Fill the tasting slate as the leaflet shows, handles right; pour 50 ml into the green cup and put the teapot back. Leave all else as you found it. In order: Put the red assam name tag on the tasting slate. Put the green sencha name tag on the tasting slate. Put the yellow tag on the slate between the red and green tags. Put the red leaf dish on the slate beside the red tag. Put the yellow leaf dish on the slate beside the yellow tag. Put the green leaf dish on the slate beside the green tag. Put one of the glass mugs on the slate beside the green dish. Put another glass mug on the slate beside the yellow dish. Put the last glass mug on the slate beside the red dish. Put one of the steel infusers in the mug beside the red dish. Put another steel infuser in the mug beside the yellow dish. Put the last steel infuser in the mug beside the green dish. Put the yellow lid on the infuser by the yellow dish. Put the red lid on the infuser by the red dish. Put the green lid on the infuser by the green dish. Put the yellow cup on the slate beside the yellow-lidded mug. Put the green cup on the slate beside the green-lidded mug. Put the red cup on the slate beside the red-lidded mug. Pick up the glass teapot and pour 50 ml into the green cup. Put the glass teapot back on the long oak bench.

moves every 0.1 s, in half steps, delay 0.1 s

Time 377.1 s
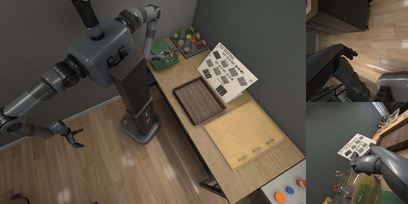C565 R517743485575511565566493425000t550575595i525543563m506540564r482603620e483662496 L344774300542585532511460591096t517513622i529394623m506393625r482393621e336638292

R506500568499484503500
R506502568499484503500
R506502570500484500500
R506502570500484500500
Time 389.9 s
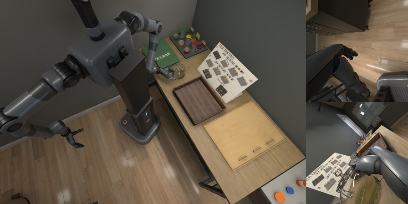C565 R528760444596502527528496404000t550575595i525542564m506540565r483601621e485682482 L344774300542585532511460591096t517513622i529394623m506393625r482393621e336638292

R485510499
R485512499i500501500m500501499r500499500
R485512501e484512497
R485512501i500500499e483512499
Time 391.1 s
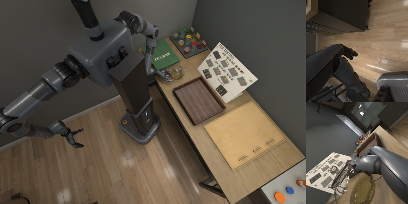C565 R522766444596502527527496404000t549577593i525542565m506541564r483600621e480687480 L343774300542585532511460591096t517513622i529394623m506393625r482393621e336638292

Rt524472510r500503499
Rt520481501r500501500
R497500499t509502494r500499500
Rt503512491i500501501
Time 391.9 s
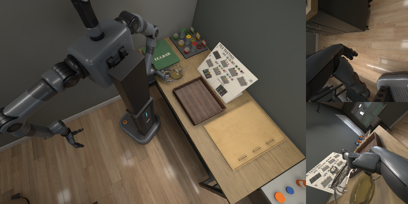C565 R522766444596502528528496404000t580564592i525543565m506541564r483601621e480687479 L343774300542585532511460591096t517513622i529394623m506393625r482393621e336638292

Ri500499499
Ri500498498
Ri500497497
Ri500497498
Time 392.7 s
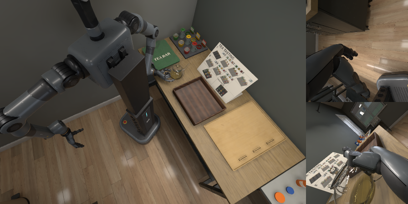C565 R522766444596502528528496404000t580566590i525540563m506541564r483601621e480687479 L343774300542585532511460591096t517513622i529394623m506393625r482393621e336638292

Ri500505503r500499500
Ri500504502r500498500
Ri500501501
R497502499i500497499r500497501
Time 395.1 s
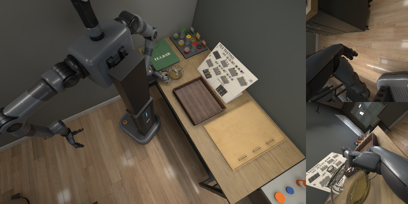C565 R517769443596502528528496404000t582564590i525548585m506545587r483601621e478690478 L343774300542585532511460591096t517513622i529394623m506393625r482393621e336638292

Ri500506507m500506508
Ri500506507m500507508
Ri500504506m500508508
Ri500503505m500508507
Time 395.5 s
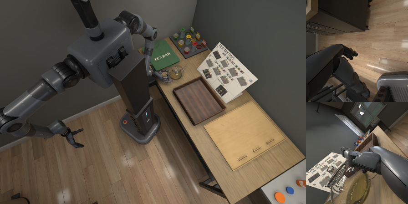C565 R517769443596502528528496404000t582564590i525555594m506553598r483601621e478690478 L343774300542585532511460591096t517513622i529394623m506393625r482393621e336638292

R501500496i500502504m500509507
R501500489i500501504m500510506
R503500484i500501504m500510506
R503498484i500501504m500511505
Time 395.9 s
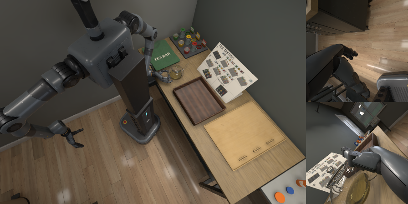C565 R517769442596502528528496404000t582564590i525557600m506565607r483601621e478690477 L343774300542585532511460591096t517513622i529394623m506393625r482393621e336638292

R503498482i500502504m500511505
R503500482i500502504m500512504
R499500484i500502504m500512503
R491498484i500502504m500509503
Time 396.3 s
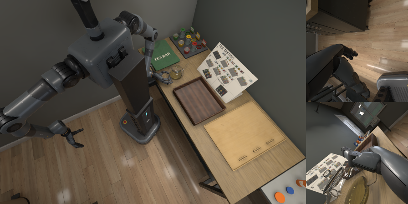C565 R518769438596502528528496404000t582564590i525560606m506580613r483601621e478691476 L343774300542585532511460591096t517513622i529394623m506393625r482393621e336638292

R480496484i500502504m500506503
R470496485i500502503m500504503
R460494488i500503503m500504503
R454490488i500503503m500504503
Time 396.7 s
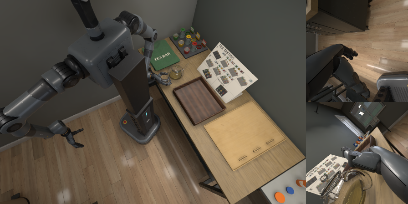C565 R513768435596502528528496404000t582564590i525562611m506588617r483601621e477692476 L343774300542585532511460591096t517513622i529394623m506393625r482393621e336638292

R456486487i500503503m500504502
R465486489i500503503m500505502
R477490495500500500500i500503503m500505502
Ri500503503m500504502
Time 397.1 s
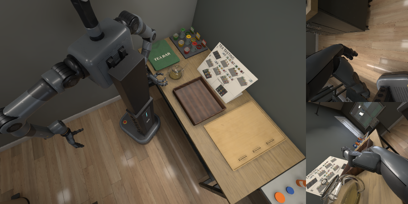C565 R505765432596502528528496404000t582564590i526566615m506594621r483601621e475692477 L343774300542585532511460591096t517513622i529394623m506393625r482393621e336638292

R498500501i500503503m500504502
Ri500503503m500504502
Ri500503502m500505501
R497494499t493520494i501507487m500488490r501482490
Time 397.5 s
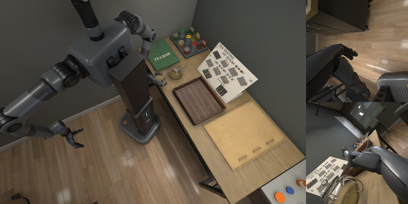C565 R504765432596502528528496404005t582564590i526571619m506600623r483601621e475692477 L343774300542585532511460591096t517513622i529394623m506393625r482393621e336638292

R492480496t485531490i501509488r502480486
R483464493t487525492
R472448492t490513496i501505496m500496496r500497495
R462436494t495505498r500498498
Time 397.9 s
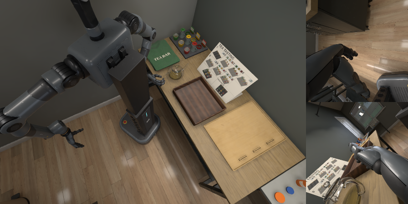C565 R501759431596502528528496404000t571591581i527579607m506587613r484581607e476688480 L343774300542585532511460591096t517513622i529394623m506393625r482393621e336638292

R455426498t497503499
R452428501e487468538
R454436502e473472539
R463450504e476478529
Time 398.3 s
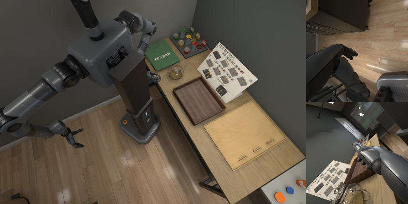C565 R492744430596503528528496404000t567595580i527581605m506585611r484579606e474682488 L343774300542585532511460591096t517513622i529394623m506393625r482393621e336638292

R473464502
R485478501
hold
hold
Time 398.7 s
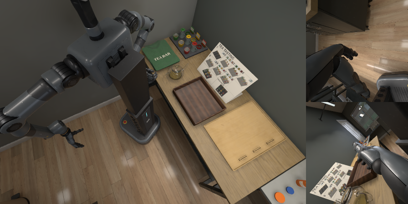C565 R487737431596502528528496404000t567595580i527581605m506585611r484579606e472680490 L343774300542585532511460591096t517513622i529394623m506393625r482393621e336638292

hold
hold
hold
hold
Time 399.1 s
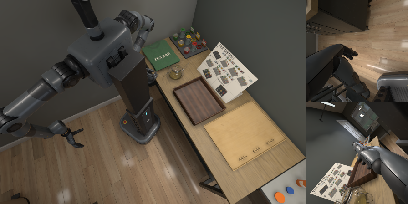C565 R487737431596502528528496404000t567595580i527581605m506585611r484579606e472680490 L343774300542585532511460591096t517513622i529394623m506393625r482393621e336638292

hold
hold
hold
hold
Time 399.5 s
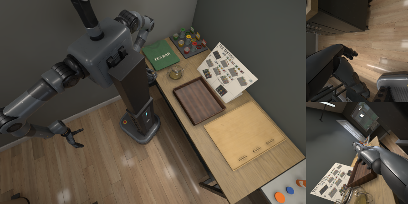C565 R487737431596502528528496404000t567595580i527581605m506585611r484579606e472680490 L343774300542585532511460591096t517513622i529394623m506393625r482393621e336638292

hold
hold
hold
hold
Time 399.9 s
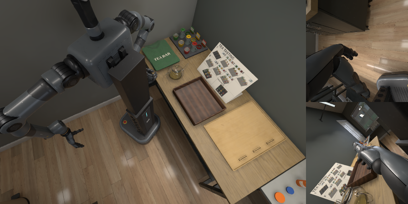C565 R487737431596502528528496404000t567595580i527581605m506585611r484579606e472680490 L343774300542585532511460591096t517513622i529394623m506393625r482393621e336638292

hold
hold
hold
hold
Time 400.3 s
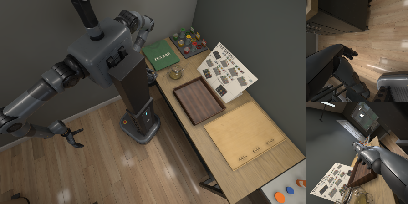C565 R487737431596502528528496404000t567595580i527581605m506585611r484579606e472680490 L343774300542585532511460591096t517513622i529394623m506393625r482393621e336638292

done
